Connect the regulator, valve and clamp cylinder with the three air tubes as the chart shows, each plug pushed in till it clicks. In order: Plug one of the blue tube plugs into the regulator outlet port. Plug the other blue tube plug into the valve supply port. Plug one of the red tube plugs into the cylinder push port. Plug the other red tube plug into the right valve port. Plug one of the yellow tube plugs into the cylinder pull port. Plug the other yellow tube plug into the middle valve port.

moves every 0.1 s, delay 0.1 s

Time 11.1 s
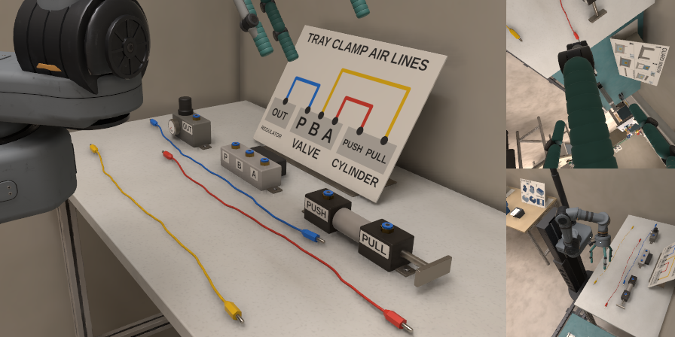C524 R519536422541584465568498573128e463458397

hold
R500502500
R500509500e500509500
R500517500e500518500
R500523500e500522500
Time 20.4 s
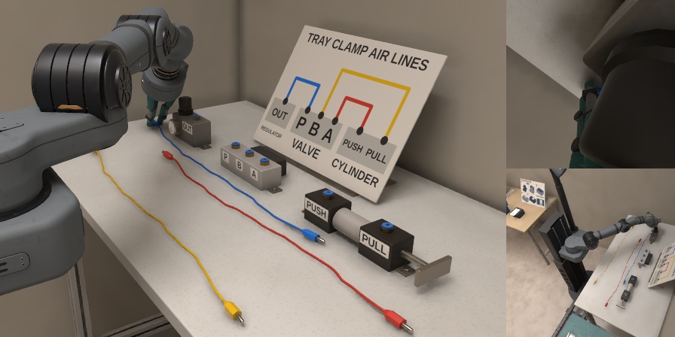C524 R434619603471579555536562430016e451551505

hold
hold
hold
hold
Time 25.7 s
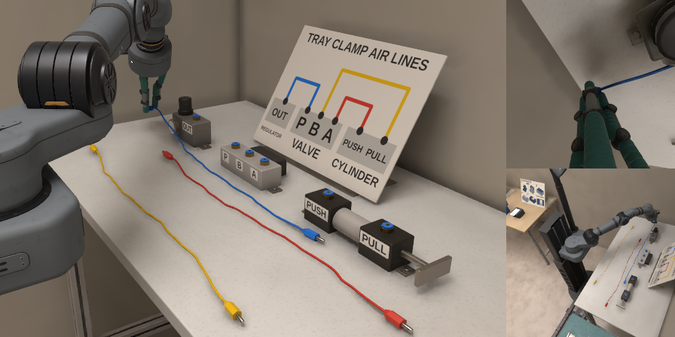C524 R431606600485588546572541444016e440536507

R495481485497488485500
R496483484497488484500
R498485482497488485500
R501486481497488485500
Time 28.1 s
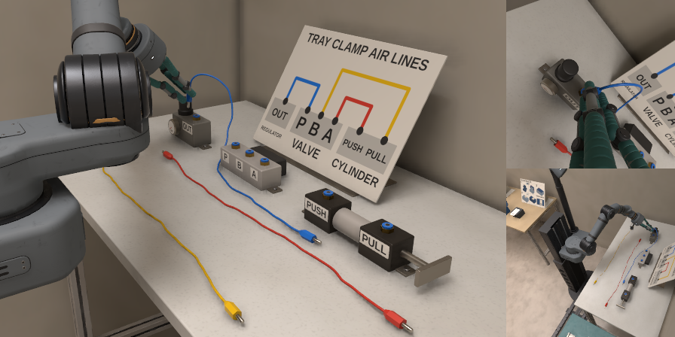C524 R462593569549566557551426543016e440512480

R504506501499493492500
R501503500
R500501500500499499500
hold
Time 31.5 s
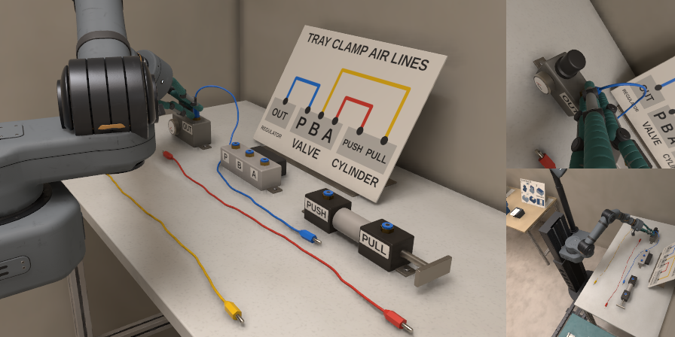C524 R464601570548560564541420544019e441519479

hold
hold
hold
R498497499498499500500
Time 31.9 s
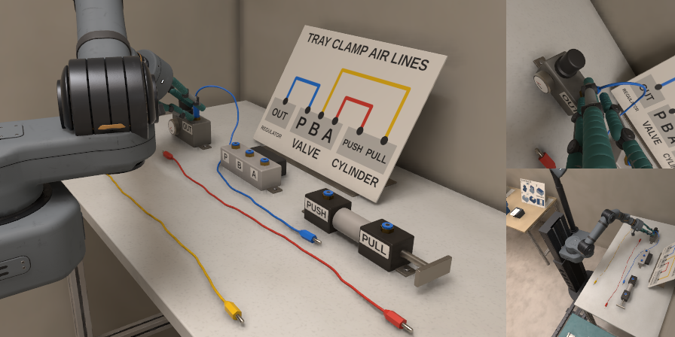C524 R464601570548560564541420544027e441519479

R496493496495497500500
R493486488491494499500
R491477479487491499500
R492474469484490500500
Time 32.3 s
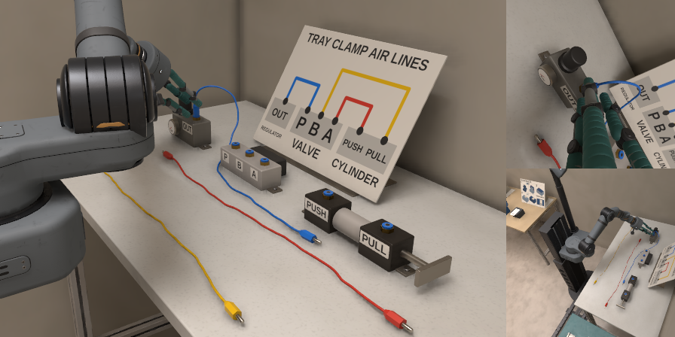C524 R461595565544567560535426557028e442509476

R498477461483490500500
R505483456483490500500
R512489453483490500500
R518495453483490500500
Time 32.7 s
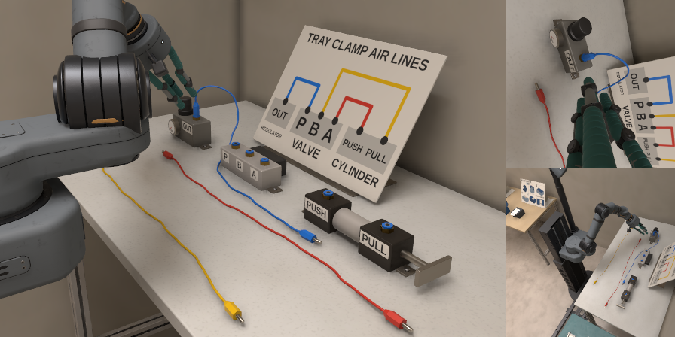C524 R462587549537578550526440576028e445497467

R521499454483490500500
R523501455483490500500
R525503456483490499500
R526504457483490499500
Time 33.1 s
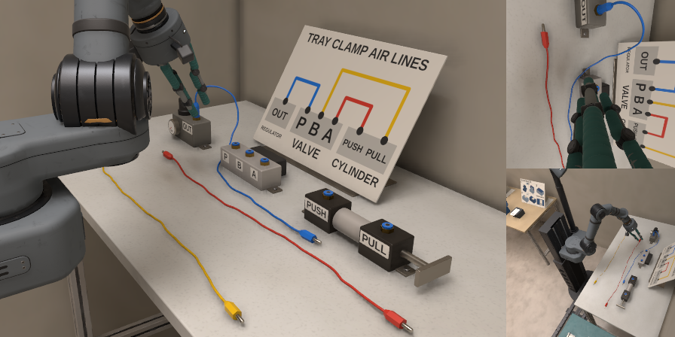C524 R473587527531589533510462592028e454488455

R526505457482490500500
R526507458482490500500
R528508458483490500500
R528508458483490500500
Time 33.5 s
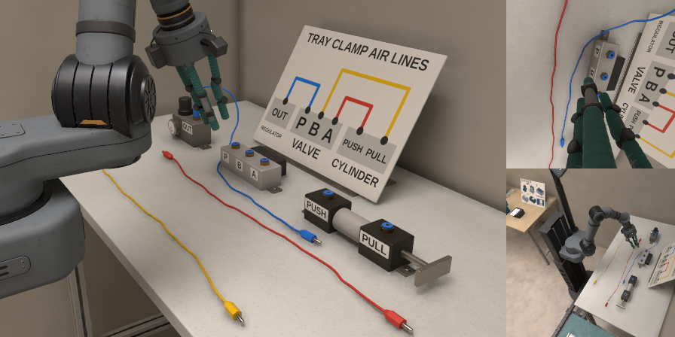C524 R483589512528595517496483599028e458487451

R527509459483490499500
R527510461483490499500
R528511461483490499500
R527511461483490500500
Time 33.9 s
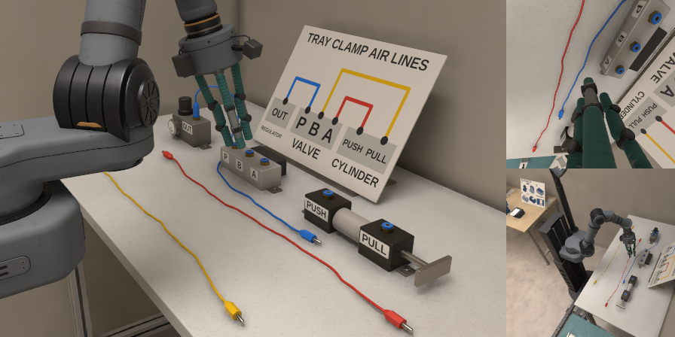C524 R496593495528596498481508598028e464487450

R527512462484489499500
R527514463484489499500
R527516463483490499500
R526518465483490499500
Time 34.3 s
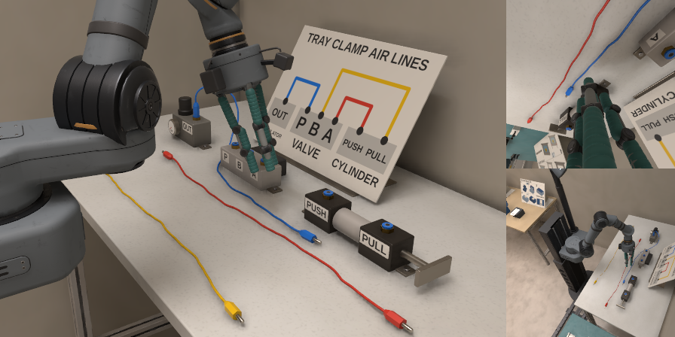C524 R508599478530593479466531589028e470490452

R525520467484489499500
R521520472484490499500
R517520479484490499500
R511517487486490499500
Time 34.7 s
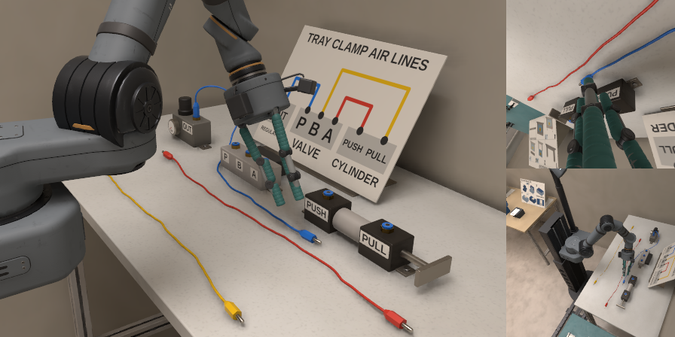C524 R518607465536585462454551572028e477497459

R506513494489492499500
R502507498493495499500
R501503500
hold
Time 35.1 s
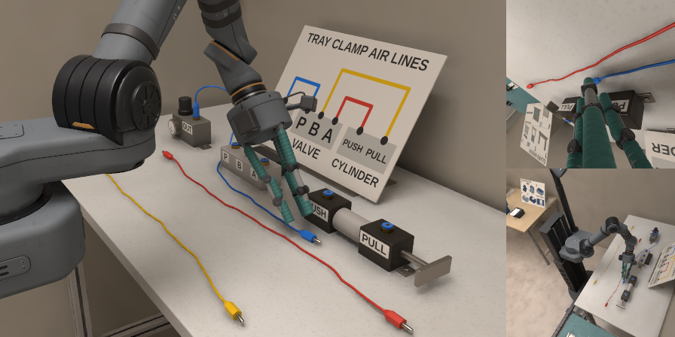C524 R521612463541579454447561559028e479504467

hold
hold
R501504498
R503508495
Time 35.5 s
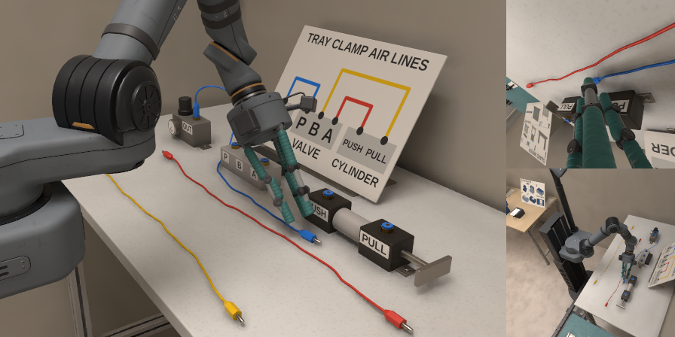C524 R521613462541579454448561559028e479505467

R505511494
R505511494
R505509495
R503507496
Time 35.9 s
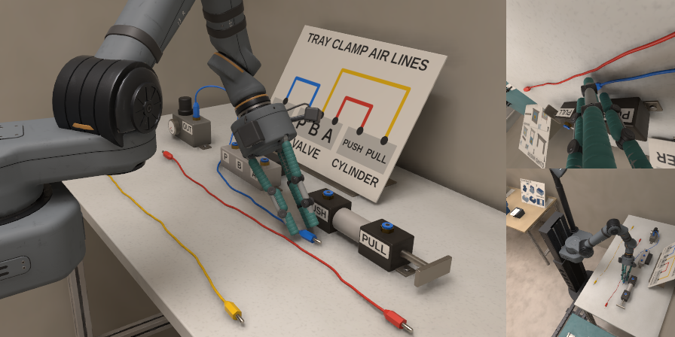C524 R524617460541579454448561559028e482507468

R501505498
R500503500
hold
hold
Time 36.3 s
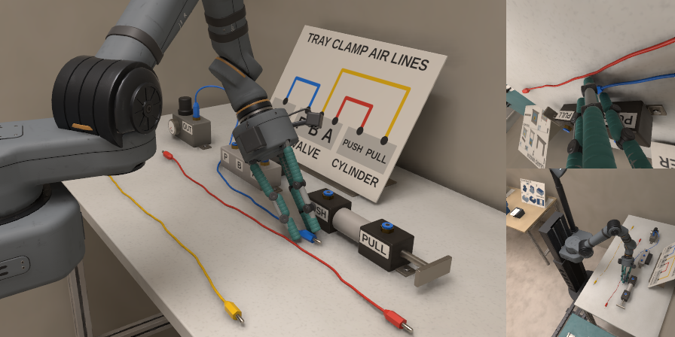C524 R524618459541579454448562559028e482508468

R501503500500500501473
hold
hold
R500501499500501500500
hold
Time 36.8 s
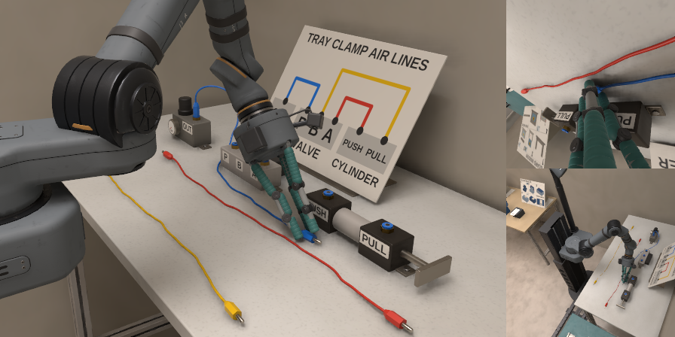C524 R524619460541579454447561559018e483508468

hold
hold
hold
hold
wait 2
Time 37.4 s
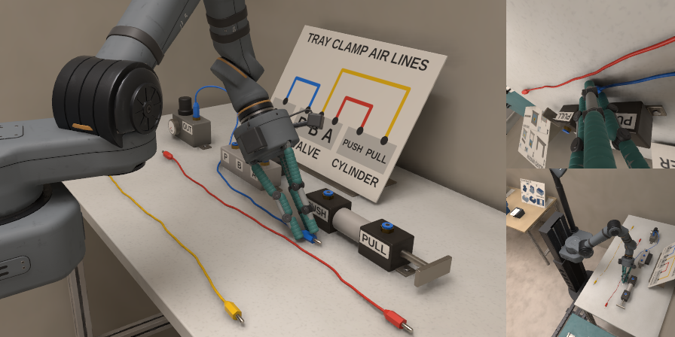C524 R524619459540579454448561560017e483508468

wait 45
R500496500503502500500
R499491499507505499500
R498482498511508499500
R496474499513510499500
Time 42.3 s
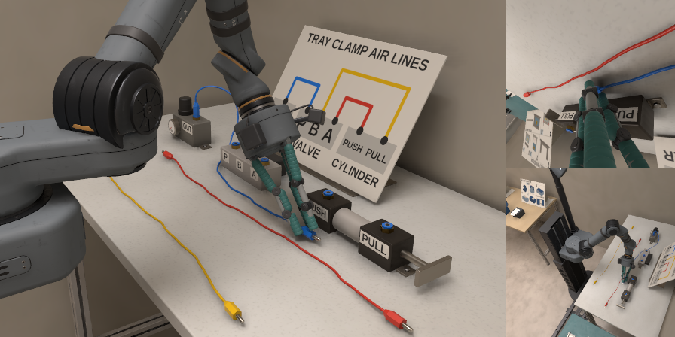C524 R524616459539582458451557566017e483506465

R490470502514511499500
R486471507515511499500
R483474512515511499500
R481478517514511499500
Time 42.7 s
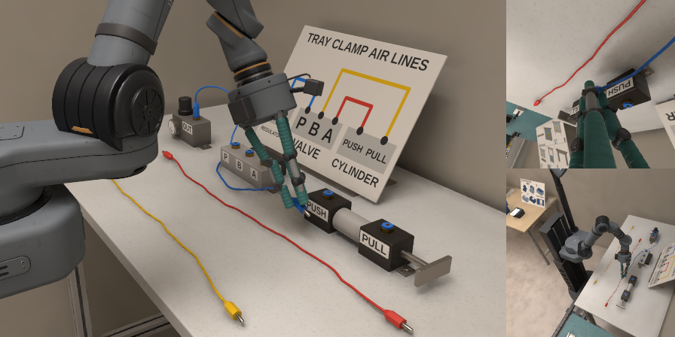C524 R518602462534590474466538586017e476491447

R479482520514511499500
R478485523514511499500
R479488524515511499500e488493484
R480490526515510499500
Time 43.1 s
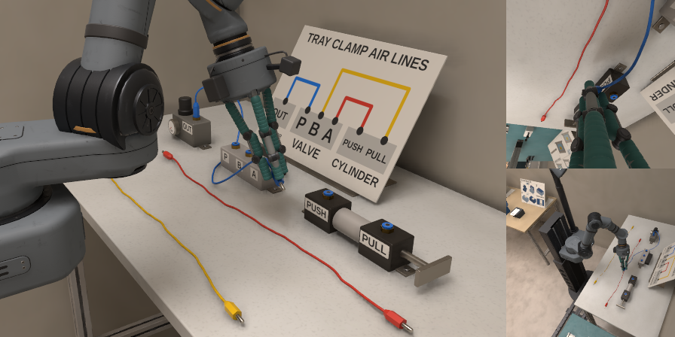C524 R510596469533593486479521596017e471486441

R481492527515510499500
R480494529515511500500
R481495530515511500500
R482495529515510499500
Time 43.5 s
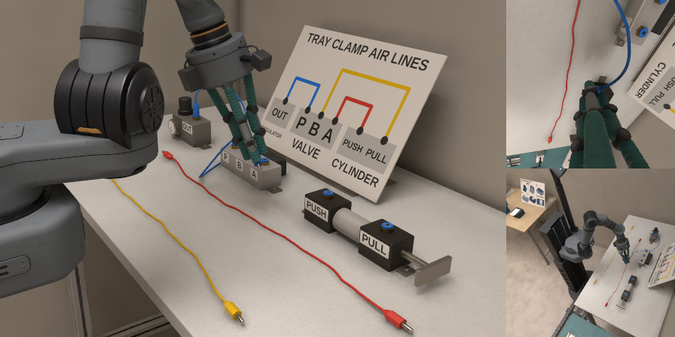C524 R501592481533594502496499600017e466484437

R483496530515510499500
R483497531516510499500
R484498532515510499500
R485498532515511499500
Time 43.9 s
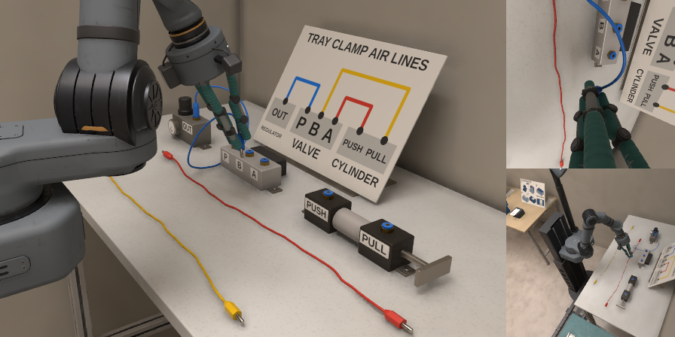C524 R493591494536591518511476597017e462484437

R487499533515511499500
R488500533516511499500
R490500534516511499500
R492501534515511498500
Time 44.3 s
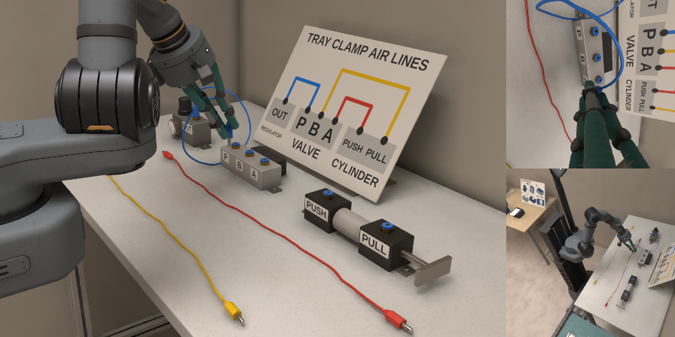C524 R487591508542585532525455586017e459485443

R494503535515510498500
R497504536516510498500
R502506533516511499500
R507508531516511499500
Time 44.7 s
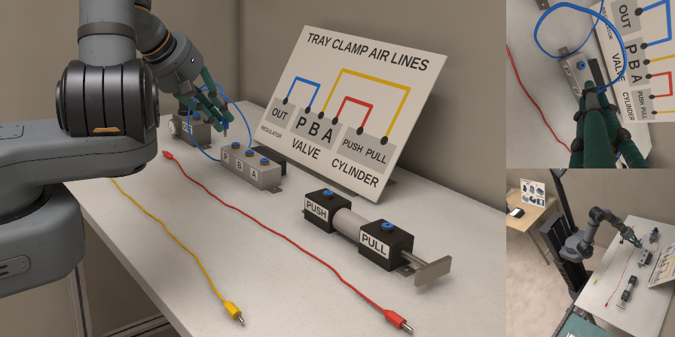C524 R485593525550575544538436566017e454493455

R510510524516511498500
R511512516516510498500
R508510508513508499500
R505507503509506499500
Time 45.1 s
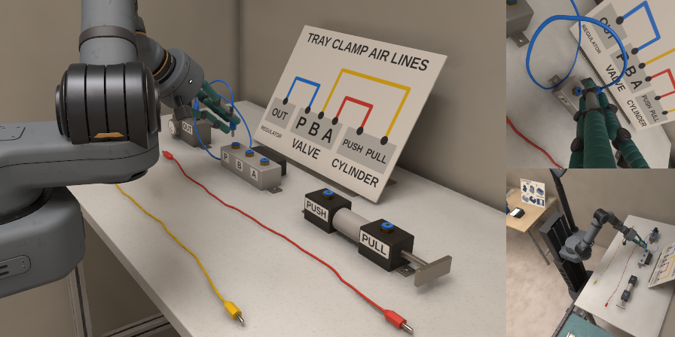C524 R488597533558564551545423545017e452503461

R503504501505504499500
hold
hold
hold
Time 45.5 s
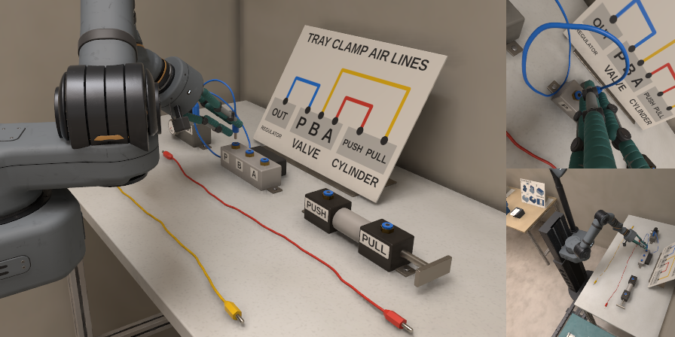C524 R489598534560561552546421540017e451506462

hold
hold
hold
hold
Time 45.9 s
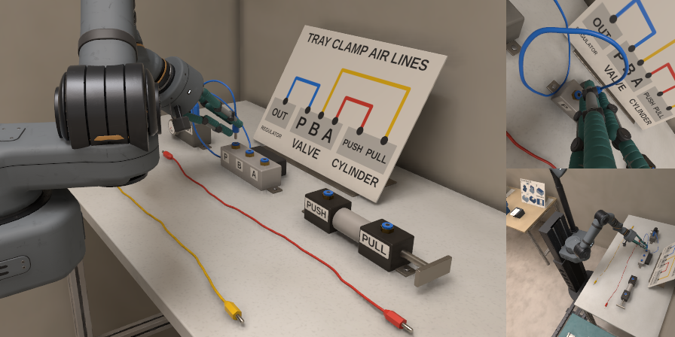C524 R489598534560561551546421540017e451506462

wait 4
R500502500500500499500
R499505500499500498500
R499506501
R500507501500500499500
R500508500
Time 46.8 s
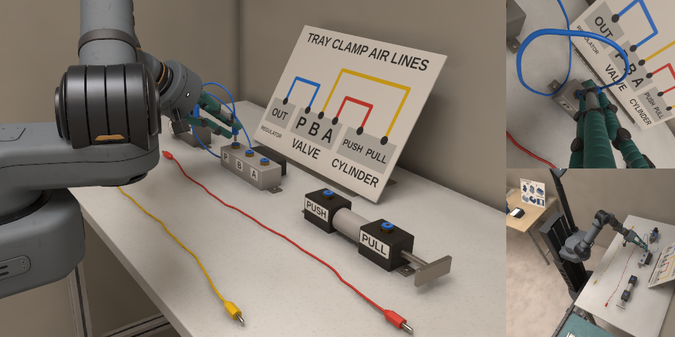C524 R488600534561560551545420540017e450508464

R500509499
R500511499
R500514500
R501513500
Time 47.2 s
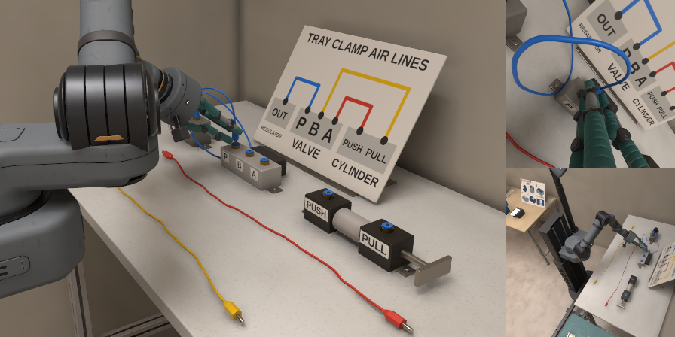C524 R488604534562559552544419539017e449511465

R501514500
R501512500
hold
hold
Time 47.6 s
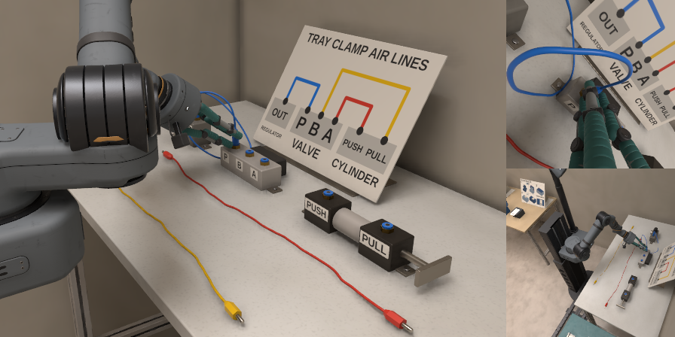C524 R488605534563558552543418538017e449512466

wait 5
R500507500
R500505500
R500502500
R500500500
R500499500
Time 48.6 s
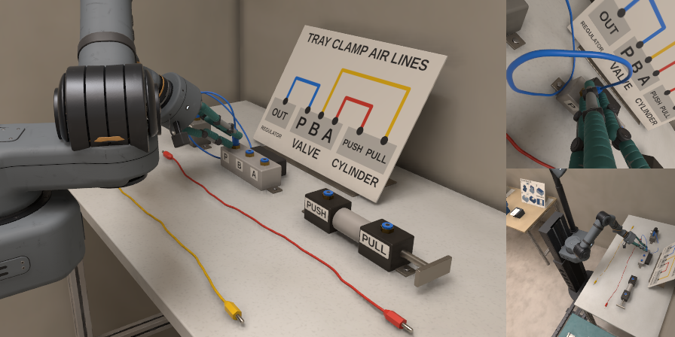C524 R488605534562559552544419539017e449512466

hold
hold
hold
hold
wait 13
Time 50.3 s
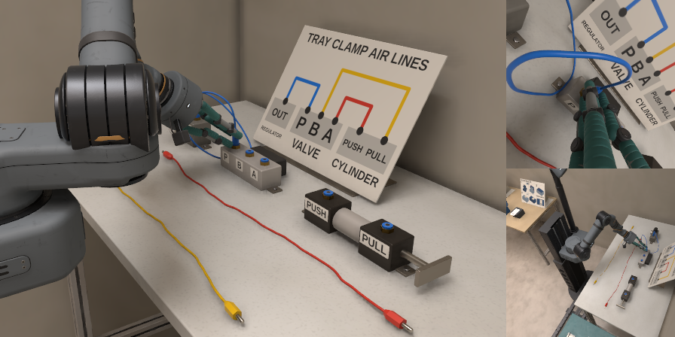C524 R489605534561560551545420540017e450511465

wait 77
R500500499500500499511
hold
hold
R500500500
R499499499498499501500
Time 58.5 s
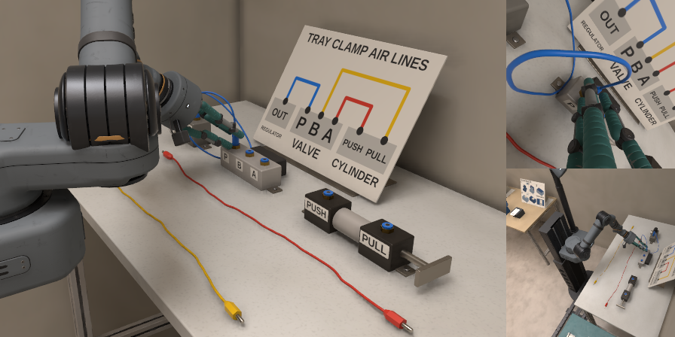C524 R489605534562559551544420540028e449511465

R496494497495497501500
R492487491492495501500
R487478483488493502500
R487474473486492503500
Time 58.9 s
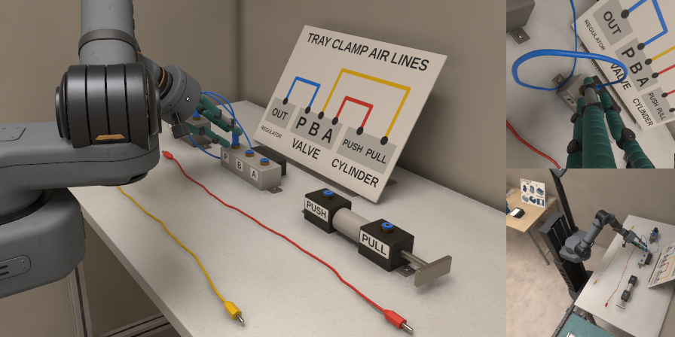C524 R487602532559563550543423547028e450506463

R492476462485491503500
R501481455484491503500
R509487452484491503500
R515493452484491502500
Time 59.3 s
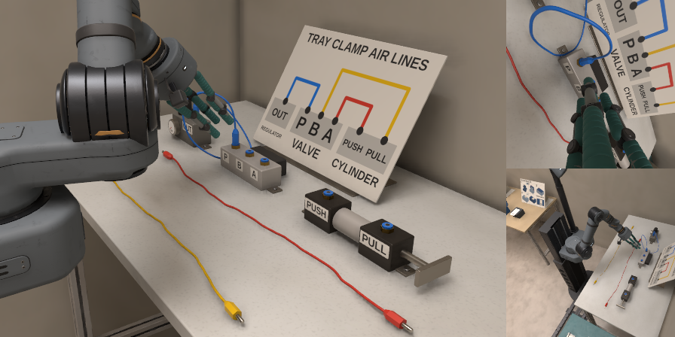C524 R484592517551575542537437568028e454491449

R518497452483491502500
R520499453483491503500
R522500453484491503500
R523501453484491502500
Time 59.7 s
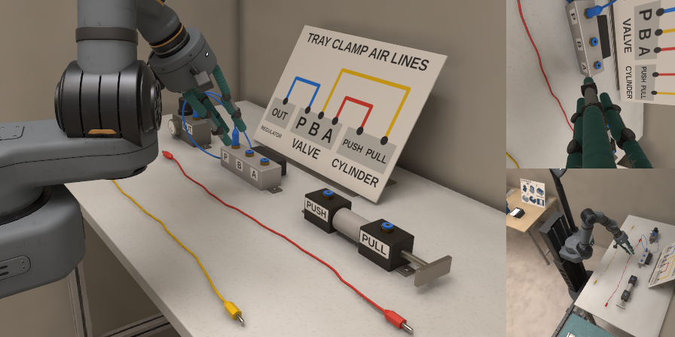C524 R493590494542586528526459587028e461483431

R524502454483491502500
R524503455483492502500
R525504456484492502500
R525505456484491502500
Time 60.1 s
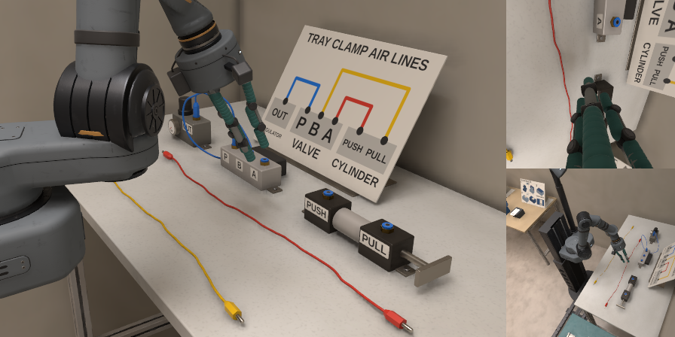C524 R503591474536592512514482597028e465482424

R525505456484491502500
R525506456484490502500
R526507457484490502500
R526507458484491502500
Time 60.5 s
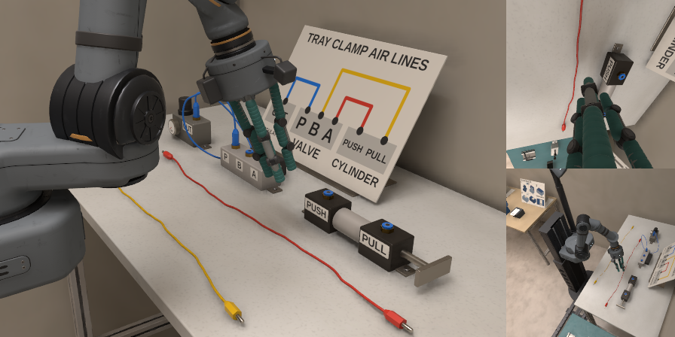C524 R513593458533594497502502600028e470482422

R526508458483491502500
R526509458483490502500
R526510459484490502500
R526511460484491501500
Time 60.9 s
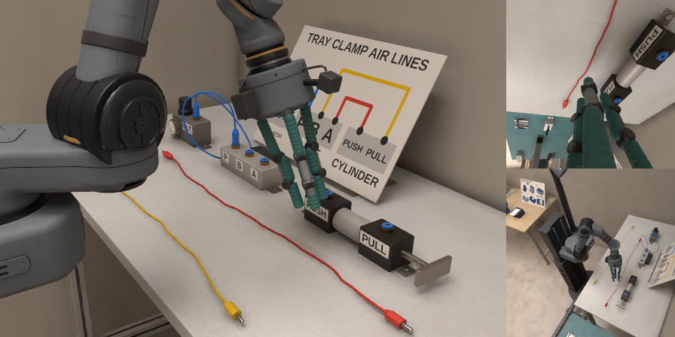C524 R525596440531593479487526596028e477485424

R526512460484491501500
R525514462484490501500
R525516462484490502500
R522518466484490502500
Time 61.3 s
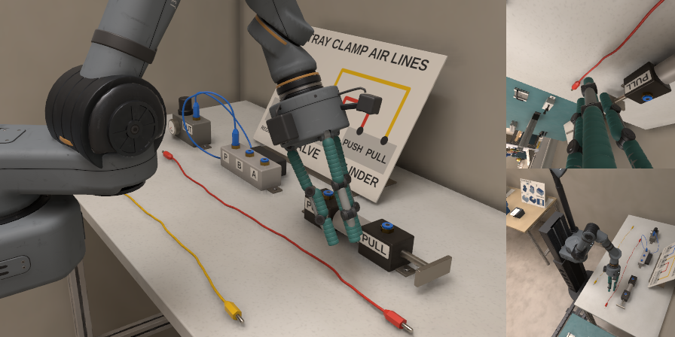C524 R536602423532587462474547585028e488490427

R518518474484490501500
R513516483486490501500
R508512492489492501500
R505508497492494500500
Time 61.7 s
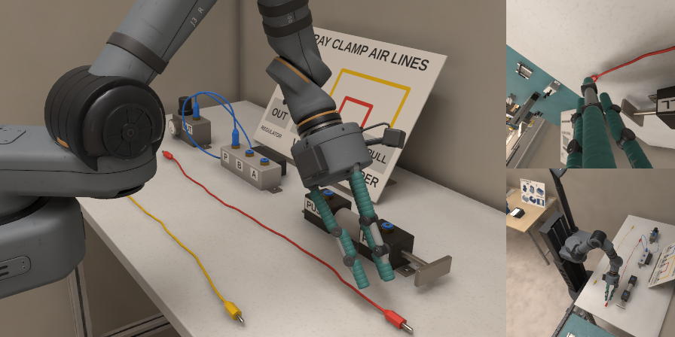C524 R545610410536577447460564566028e500501434

R502504501
hold
hold
hold
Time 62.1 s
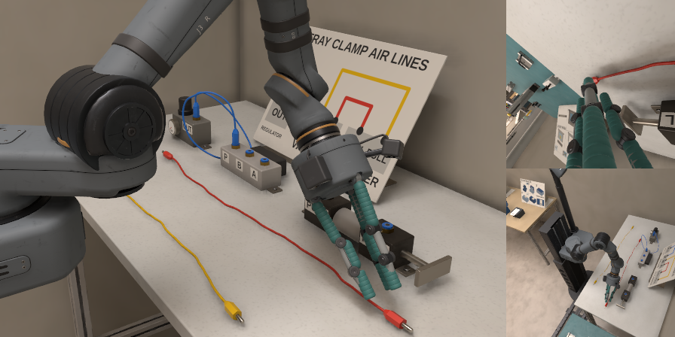C524 R546612410538574445458567561028e501503436

R502504497
R504509493
R506512491
R506512491e507510493
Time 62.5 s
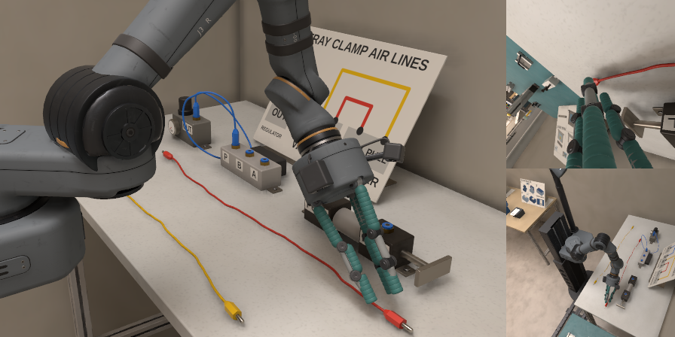C524 R547613409539574445458567561028e502504435

R505510493
R503507495500500500500
R502505498
R501503499
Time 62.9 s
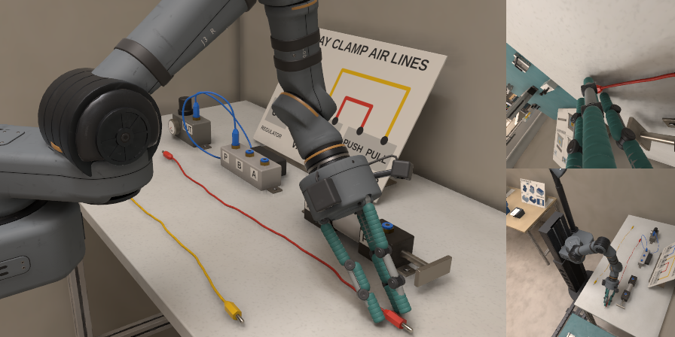C524 R549618405538574444458568561028e505508433

hold
hold
R500503500500500500472
hold
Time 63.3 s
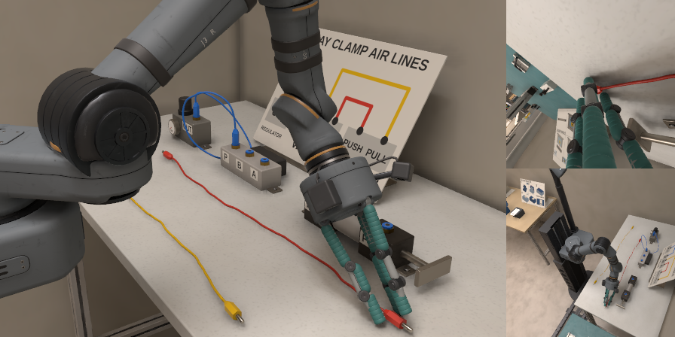C524 R549618405538574444458568561028e505508434

hold
hold
hold
R501500499
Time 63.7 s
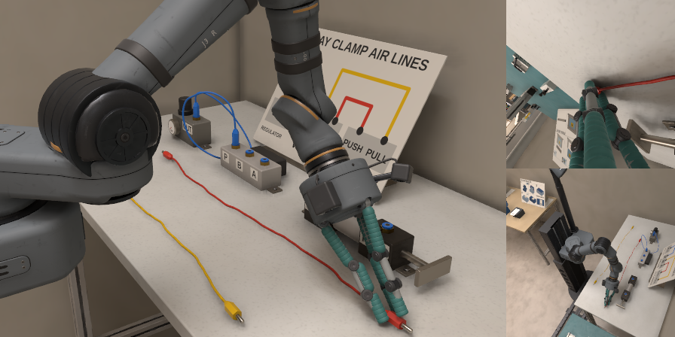C524 R549619405539574444458568561016e505509434

hold
hold
hold
hold
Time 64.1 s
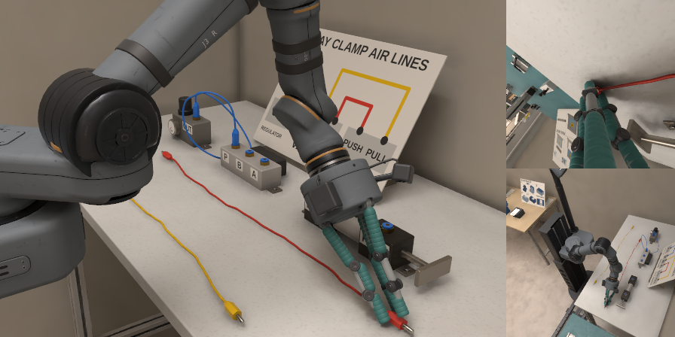C524 R549619405538574445458568561016e506509433

hold
hold
hold
hold
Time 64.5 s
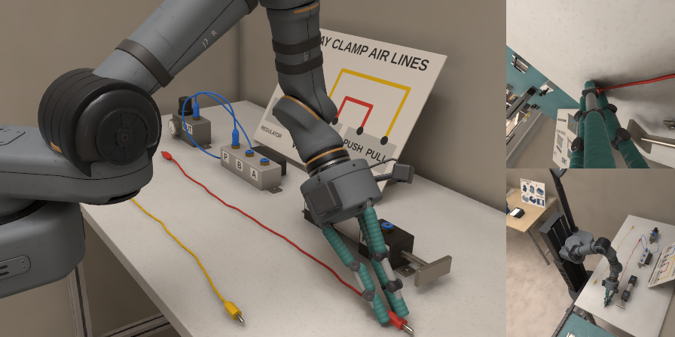C524 R549619405539574444458568561016e506509433

hold
hold
hold
hold
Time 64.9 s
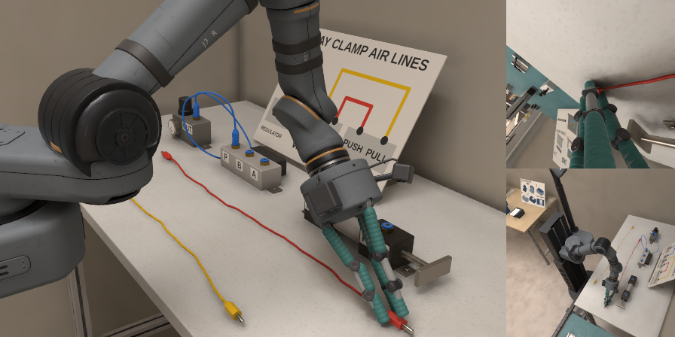C524 R549619405539574444458568561016e506509433

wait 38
R500497500503503499500
R499492500506506498500
R499485499510509496500
R499478499512511495500
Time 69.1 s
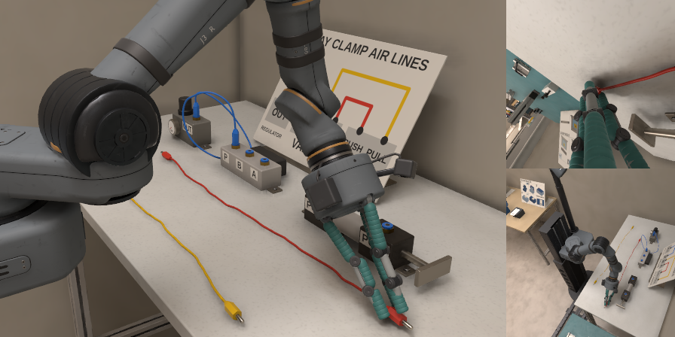C524 R549615405537577448466563570016e503504429

R497475501514512495500
R495474505514512495500
R493475509513512494500
R491477512513512494500
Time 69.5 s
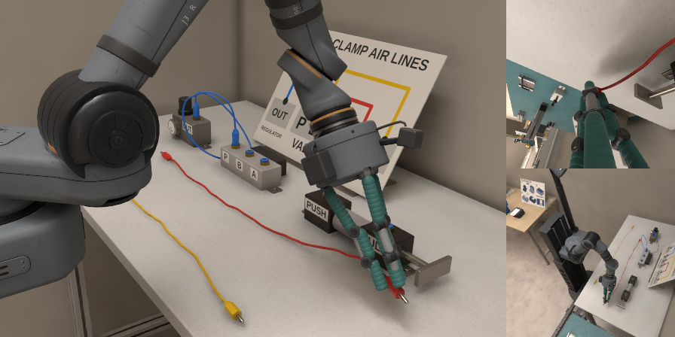C524 R547604407535584459484549586016e494493419

R489480516513512495500
R489483518513512495500
R488486520513513495500
R488488522514513495500
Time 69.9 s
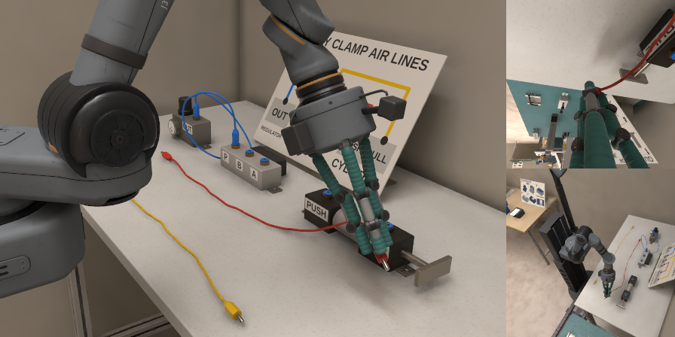C524 R542597413535588468502533594016e487488414

R488490523514512495500
R488492524514512495500
R488493524513512495500
R488494525513512495500
